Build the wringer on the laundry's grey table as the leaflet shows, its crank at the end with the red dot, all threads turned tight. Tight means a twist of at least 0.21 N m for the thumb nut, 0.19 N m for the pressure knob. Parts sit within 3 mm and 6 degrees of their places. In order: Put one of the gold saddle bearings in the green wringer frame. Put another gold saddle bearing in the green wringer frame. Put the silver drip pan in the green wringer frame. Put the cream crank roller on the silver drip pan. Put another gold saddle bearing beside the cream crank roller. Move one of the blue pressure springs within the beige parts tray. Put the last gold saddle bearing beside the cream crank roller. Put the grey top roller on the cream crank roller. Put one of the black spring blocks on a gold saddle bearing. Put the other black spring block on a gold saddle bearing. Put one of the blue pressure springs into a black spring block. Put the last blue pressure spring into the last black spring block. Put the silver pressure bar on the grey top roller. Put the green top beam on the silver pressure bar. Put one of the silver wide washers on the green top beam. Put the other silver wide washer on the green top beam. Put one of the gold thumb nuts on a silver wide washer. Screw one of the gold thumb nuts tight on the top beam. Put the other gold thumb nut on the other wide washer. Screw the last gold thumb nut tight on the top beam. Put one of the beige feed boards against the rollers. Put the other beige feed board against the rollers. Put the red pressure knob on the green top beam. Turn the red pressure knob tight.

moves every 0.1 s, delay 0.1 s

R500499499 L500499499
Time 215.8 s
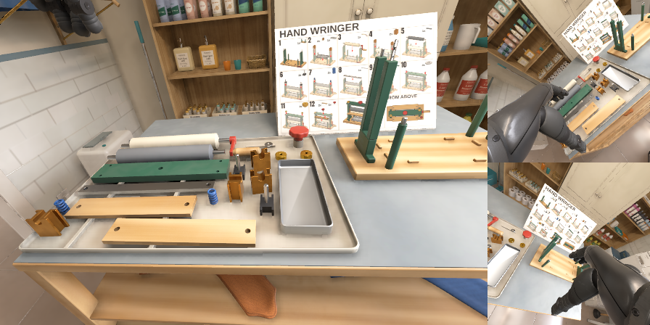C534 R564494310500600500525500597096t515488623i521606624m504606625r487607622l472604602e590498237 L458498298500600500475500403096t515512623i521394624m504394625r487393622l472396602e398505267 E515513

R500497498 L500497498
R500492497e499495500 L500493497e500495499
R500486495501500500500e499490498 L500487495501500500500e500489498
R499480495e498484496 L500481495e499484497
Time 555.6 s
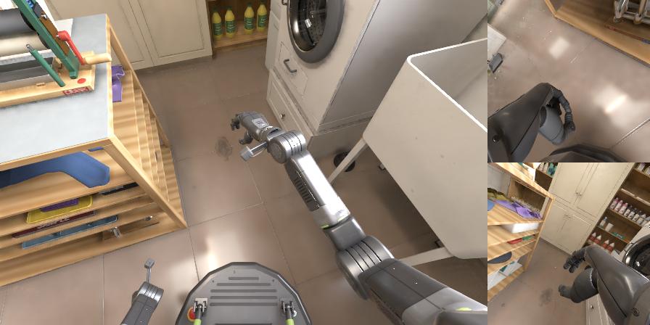C560 R497642360462588530464456582033t515523625i524570626m506571626r490540566l479539560e563622260 L414750246524597503595476517000t517461606i520449607m507456568r490459561l478460555e437628211 E500550

R500524500e501530502 L500523500e503525499
R500523500e500531502 L500522500e503525497
R500523500e500531502 L500522499e504524498
R500521500e500531502 L500521499e504524497
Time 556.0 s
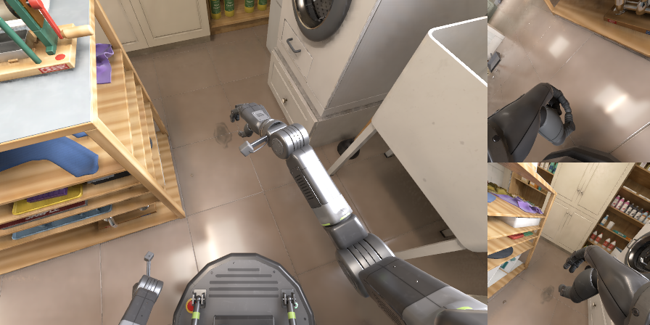C563 R497640353462588530464456582033t515523625i524570626m506571626r490540566l479539560e564622253 L414747239524597502595476517000t517461606i520449607m507456568r490459561l478460555e438626204 E500550

R501522500e500531503 L500522500e504524498
R501521500e500531503 L500522500e504525498
R501522500e500532503 L501522500e504525498
R500523500e500533503 L501523500e505525499
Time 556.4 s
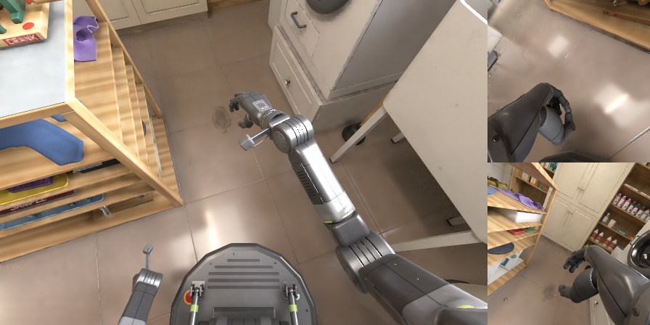C567 R497636345462588530464457583033t515523625i524570626m506571626r490540566l479539560e564621247 L414743231524597502595476517000t517461606i520449607m507456568r490459561l478460555e440622195 E500550

R500523500e500533503 L500523500e505525499
R500522499e500533504 L500522501e506525499
R500520500e500533504 L500521501e507525498
R500520500e499534504 L500521501e508525498
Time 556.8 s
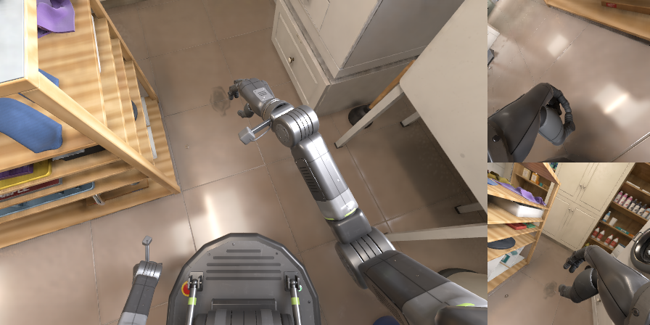C571 R497631337462588530464456583033t515523625i524570626m506571626r490540566l479539560e564620239 L414738223524597502595476517000t517461606i520449607m507456568r490459561l478460555e442618186 E500550

R500520500e499534505 L500522501e508525499
R500518499e499534505 L500520502501500501500e509525498
R501514500e499534507 L500517502e510523496
R501510499501500500500e498530507 L500512502501500500500e510519495
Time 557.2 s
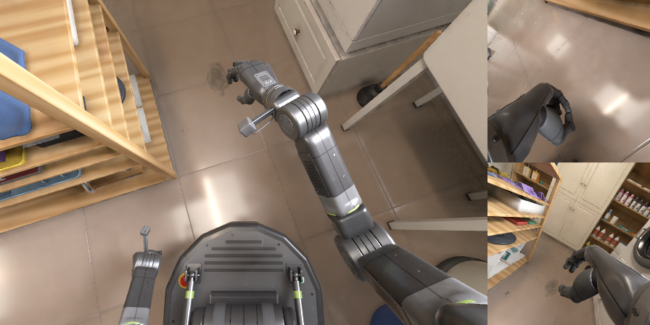C577 R497622327462588530464457583033t515523625i524570626m506571626r490540566l479539560e563619231 L414730213524597503596476517000t517461606i520449607m507456568r490459561l478460555e446613175 E500550

R500505500e499521505 L500508502e510514498
Re499510503 L500504503501500500500e509508502
R500499500 L500501502e507503503
R500499499
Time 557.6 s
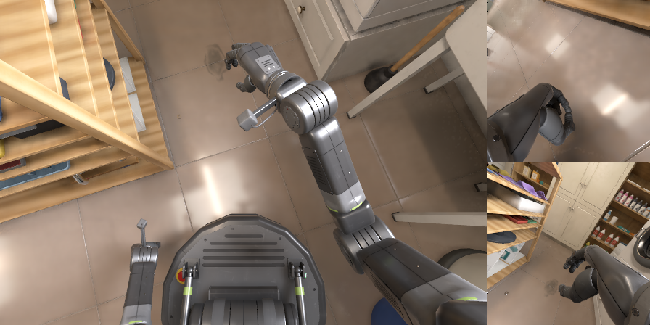C579 R497616323462587531464456582033t515523625i524570626m506571626r490540566l479539560e563617229 L414725211524597504596476516000t517461606i520449607m507456568r490459561l478460555e448609171 E500550

R500500499500500500500 L500500499
R500501499
hold
hold
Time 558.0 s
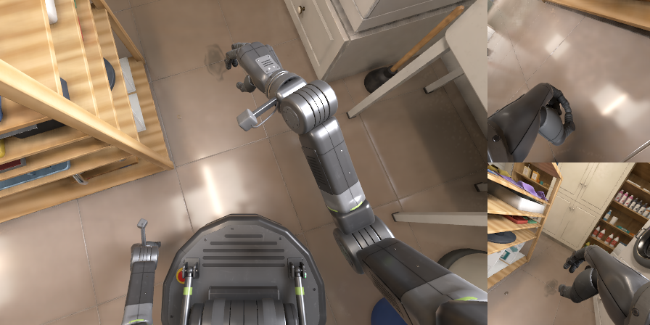C579 R497616323463587531464456582033t515523625i524570626m506571626r490540566l479539560e563618229 L414725211524597504596476516000t517461606i520449607m507456568r490459561l478460555e449610171 E500550

B505497499
B513490496
B525481493
B535474490
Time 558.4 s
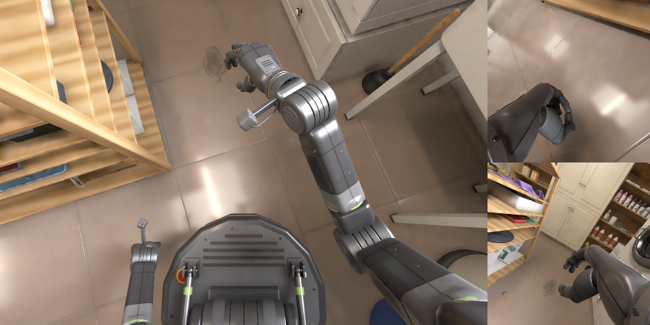C579 R497616323463587531464455582033t515523625i524570626m506571626r490540566l479539560e562618229 L415726211524597504596476516000t517461606i520449607m507456568r490459561l478460555e449610171 E500550

B543468488
B548463487
B553460486
B554459485
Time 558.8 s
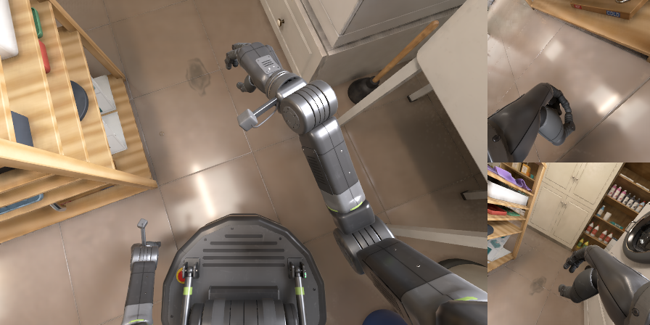C579 R497616323463587531464456582033t515523625i524570626m506571626r490540566l479539560e561618227 L414725211524597504596476516000t517461606i520449607m507456568r490459561l478460555e448610168 E500550

B553459485
B550462486
L500499499501500500500 B545466487
B537472489
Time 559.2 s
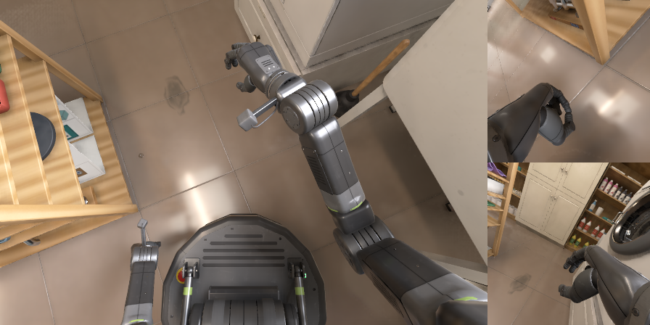C579 R497616323462587531464456582033t515523625i524570626m506571626r490540566l479539560e560618227 L414725211524597504596476516000t517461606i520449607m507456568r490459561l478460555e447610168 E500550

L500500499 B528479492
B518487495
B509495498
B507501500
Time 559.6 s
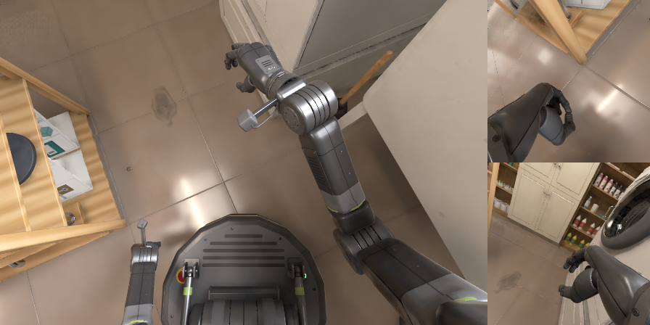C579 R497616322462587531464456582033t515523625i524570626m506571626r490540566l479539560e562617228 L414725210524597504596476516000t517461606i520449607m507456568r490459561l478460555e449609170 E500550

Li500501499 B514507500
B525512500
B536517500
B545520500
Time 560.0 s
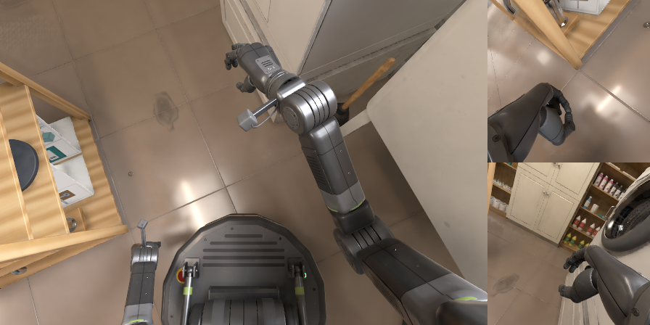C579 R497616323462587531464455582033t515523625i524570626m506571626r490540566l479539560e563618228 L414725211524597504596476516000t517461606i520449607m507456568r490459561l478460555e450610170 E500550

B553524500
B558526500
Li500502499 B562528500
B564529500
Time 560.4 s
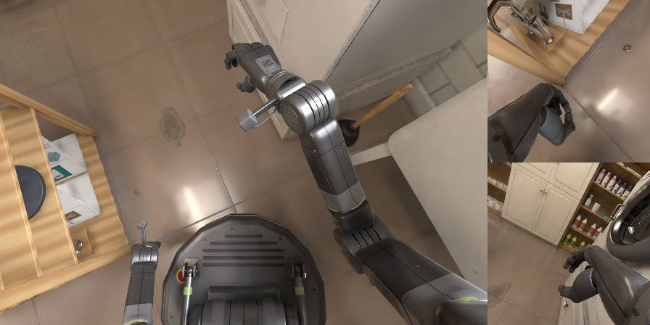C579 R497616323462587531464456582033t515523625i524570626m506571626r490540566l479539560e564618226 L414725211524597504596476516000t517461606i520449607m507456568r490459561l478460555e451610168 E500550

B565529500
B564528500
B560527500
B554525500
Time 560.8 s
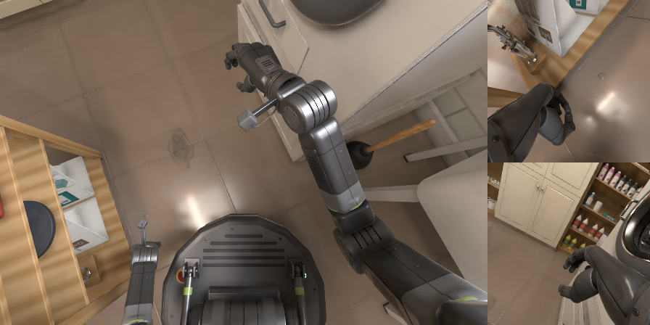C579 R497616323463588531464456582033t515523625i524570626m506571626r490540566l479539560e564617226 L414725210524597504596476516000t517461606i519449607m507456568r490459561l478460555e451609168 E500550

B548522500
B540518500
B531514500
B520509500
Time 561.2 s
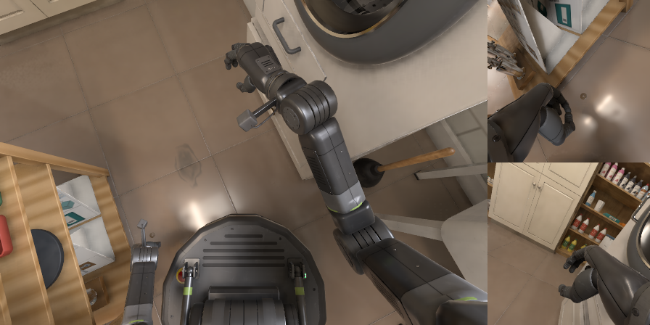C579 R497616323463588531464456582033t515523625i524570626m506571626r490540566l479539560e563617228 L414725210524597504596476516000t517461606i519449607m507456568r490459561l478460555e450609170 E500550

B510504500
hold
hold
hold
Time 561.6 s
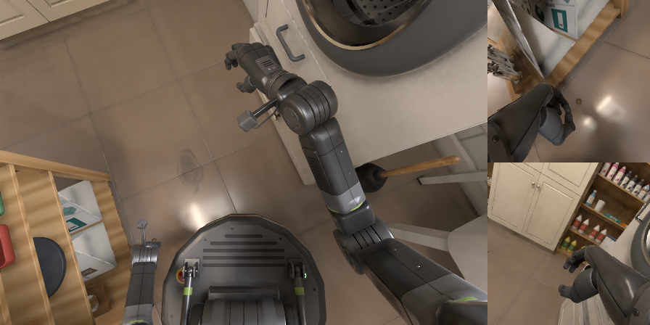C579 R497616323462587531464456582033t515523625i524570626m506571626r490540566l479539560e563618229 L414725211524597504596476516000t517461606i519449607m507456568r490459561l478460555e449609171 E500550

hold
hold
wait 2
Lt501501502i500499502
Lt502509510i497483515m500500502
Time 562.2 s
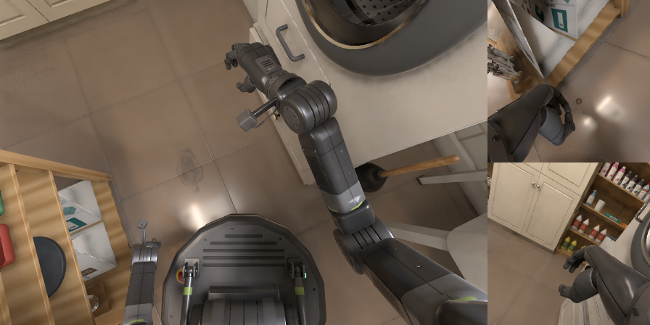C579 R497616323462587531464456582033t515523625i524570626m506571626r490540566l479539560e563618229 L414725211524597504596476516000t517461606i519449607m507456568r490459561l478460555e449610171 E500550

Lt499531519i495461519r500500502l500500501
Lt497542516i496452512m500499503r500501503l500500502
Lt499540507i499466502m500500505r500502503
Lt499523499i501486498r500501503l500500502
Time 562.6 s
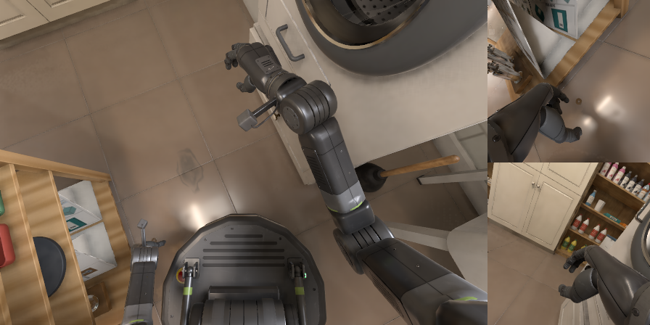C579 R497616323462587531464456582033t515523625i524570626m506571626r490540566l479539560e563618229 L414725211524597504596476516050t516496625i514405626m507456571r490460563l478460556e449610171 E500550

Lt499511498i501494498
Ll500500502
Lr500499501
Ll501500501
hold
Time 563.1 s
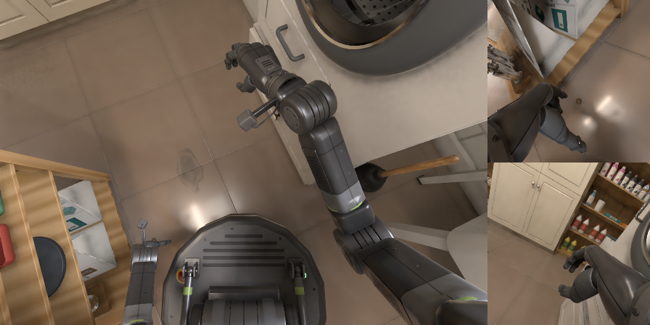C579 R497616323462587531464456582033t515523625i524570626m506571626r490540566l479539560e563618229 L414725211524597504596476516070t515512623i515398625m507456574r490460566l478460559e449610171 E500550

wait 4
L494506500499500504500t500491501i500504500e495504507
L487513500499500507500t500485501i500509500e491508515
L482518500499500509500t500484501i500510500e487511521
L482517500499499509500t500487500e487511523
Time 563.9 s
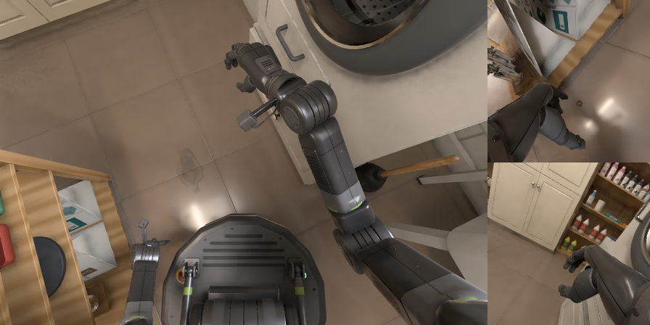C579 R497616323462587531464456582033t515523625i524570626m506571626r490540566l479539560e563618229 L411729211518598503597481517055t515501624i515406627m507456574r490460566l479460559e446612176 E500550

L484517500498500509500t500487500i500507499e488511526
L488517500499500507500t500486500i500511500
L493517500499500504500t500487500i500512500
L497515500i500512500
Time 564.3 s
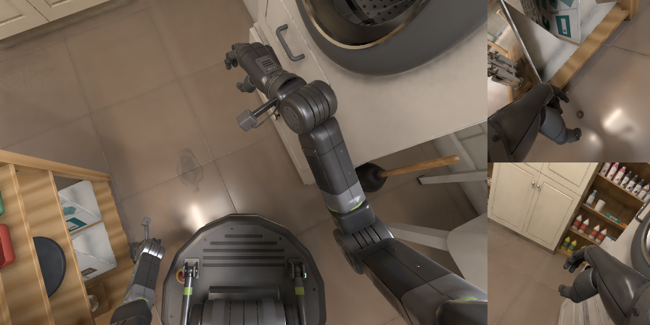C579 R497616323463587531464456582033t515523625i524570626m506571626r490540566l479539560e563618229 L405735211508600502598491517036t515487624i515415625m507456574r490460566l479460559e443615183 E500550

L499509500t500499500i500505500
Lt500499500i500505500
L501500500t500501500
Lt500494499i500508499m500500498r500500499l500500499
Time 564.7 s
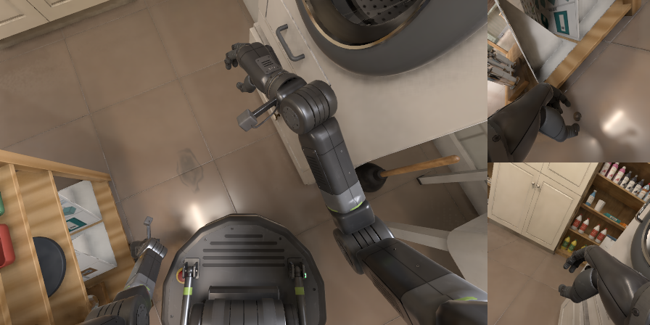C579 R497616323463587531464456582033t515523625i524570626m506571626r490540566l479539560e563618229 L404739210507600501598493517024t515480624i515426626m507456574r490460566l479460559e441617190 E500550

Lt499500500i500501500m499500500r500500501l500501501
Lt500495499i500505499m500500499r500500499l500501500
Lt500501500i500497500m500500501r500500501l500500501
Lt498514500i502503500
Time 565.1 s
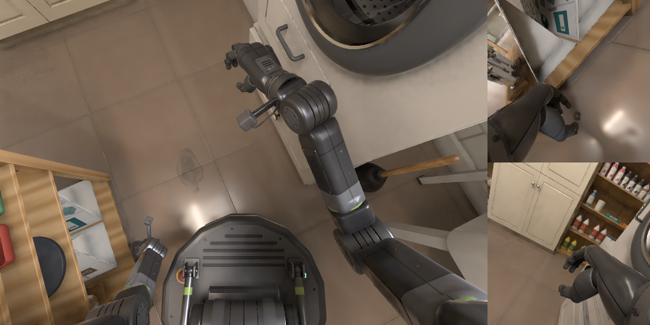C579 R497616323462587531464456582033t515523625i524570626m506571626r490540566l479539560e563618229 L404740211507600501598493517018t515477624i516431625m506456573r490460566l479461559e441617191 E500550

Lt498514501i502506499
Lt498512500i502506499
Lt499507500i502506499
Lt500506500i502506499
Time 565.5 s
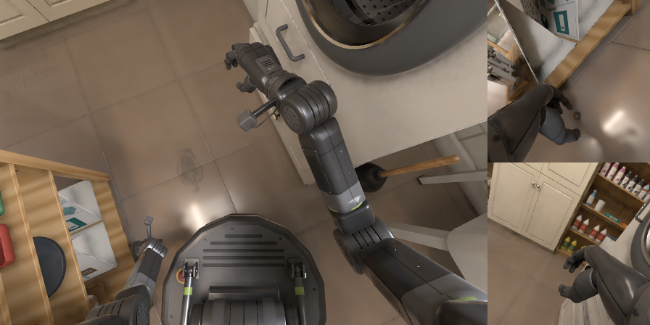C579 R497616323462587531464456582033t515523625i524570626m506571626r490540566l479539560e563618229 L404740211507600501598493517030t513491624i518436624m506456574r490460567l479461560e441617190 E500550

Lt500504500
Lt499503500i501506498
Lt500502500i501506498
Li501505498
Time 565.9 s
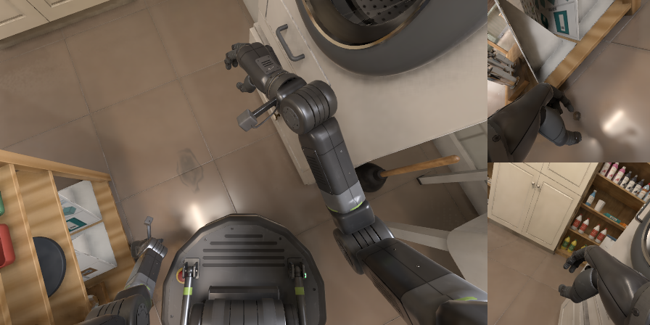C579 R497616323462587531464456582033t515523625i524570626m506571626r490540566l479539560e563618229 L404740211507600501598493517031t512496624i520443623m506456574r490460567l478461560e441617190 E500550

Lt500501500i501504499
Li501504499
Li500504499
Li500504499
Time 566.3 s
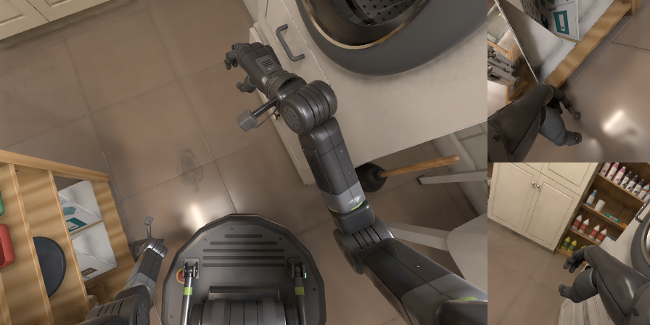C579 R497616323463587531464456582033t515523625i524570626m506571626r490540566l479539560e563618229 L404740211507600501598493517029t512497624i521448621m506456574r490460567l479461560e441617190 E500550

Li500504499
Li500504498
Li499505498
L499500500i499504498
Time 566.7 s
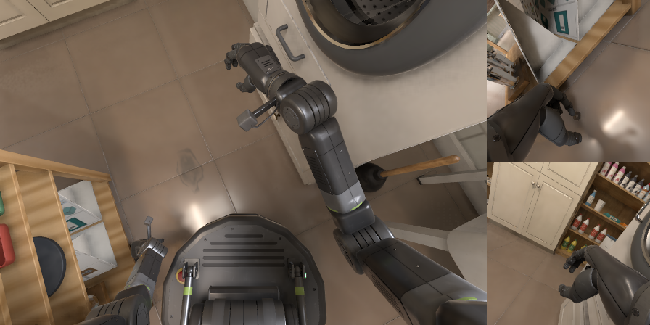C579 R497616323462587531464456582033t515523625i524570626m506571626r490540566l479539560e563618229 L404740211507600501598493517027t512497624i521453619m506456574r490460567l479461560e441617190 E500550

hold
hold
hold
L507499500501500498500
L514500501501500495500
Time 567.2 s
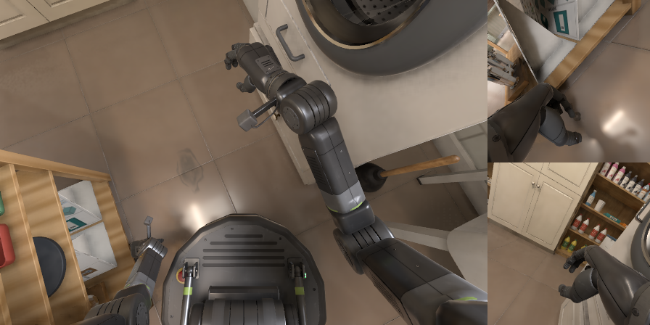C579 R497616323463587531464456582033t515523625i524570626m506571626r490540566l479539560e563618229 L404740211507600501598492517025t512497624i520457618m506456574r490460567l479461560e441617191 E500550

L519500501502500492500
L516500502502500492500
L510500501
L504500501
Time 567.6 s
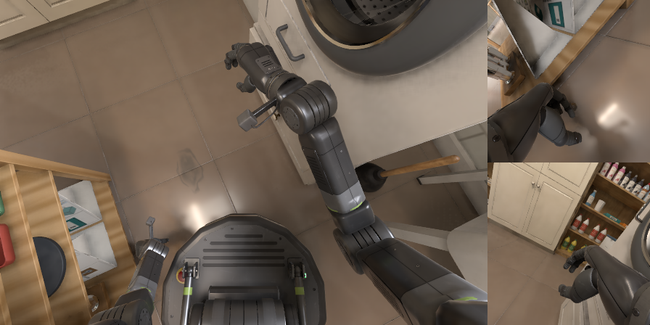C579 R497616323462587531464456582033t515523625i524570626m506571626r490540566l479539560e563618229 L410740211516599503597484517025t512497624i520457618m506456574r490460567l478461560e443617188 E500550

hold
hold
B500501500
B498509500
B496522500
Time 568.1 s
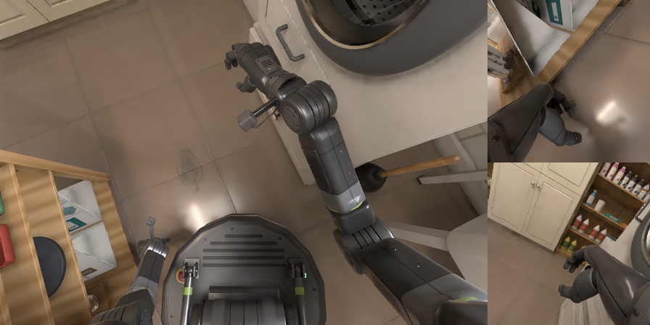C579 R497616323462587531464456582033t515523625i524570626m506571626r490540566l479539560e563618229 L411740211517598503597482517025t512497624i520457618m506456574r490460567l479461560e443617188 E500550

B494533500
B495531500
B497519500
hold
